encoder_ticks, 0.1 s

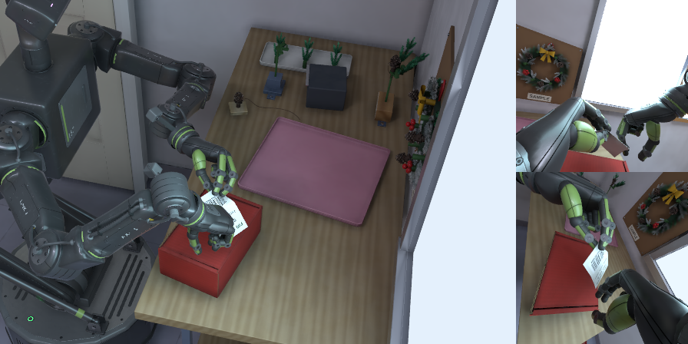R joints 81 50 -39 76 84 -103 -24, 525 -347 973, -7 -10 -99, 69 72 -12, 21, tips 15 29 124, 23 65 126, 7 64 126, -10 40 66, -22 39 60. L joints 80 -1 -71 95 10 -61 119, 516 -243 1027, 32 -84 -43, -91 -15 -39, 0, tips 14 -44 123, 24 -50 124, 6 -59 124, -10 -43 56, -22 -42 51. Torso joints 255. Base. Camera 755 -1199 2051, -11 71 -70, 98 20 5
2970,2618,1608,2917,3002,872,1774,21,15,29,124,23,65,126,7,64,126,-10,40,66,-22,39,60,2956,2034,1239,3124,2159,1352,3396,0,14,-44,123,24,-50,124,6,-59,124,-10,-43,56,-22,-42,51,255,0,0,2048

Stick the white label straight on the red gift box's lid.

2970,2618,1608,2917,3002,872,1774,21,15,28,125,23,65,126,7,64,126,-10,40,66,-21,39,60,2956,2035,1240,3125,2160,1352,3396,0,18,-50,121,22,-45,122,6,-58,124,-10,-43,56,-22,-42,51,255,0,0,2048
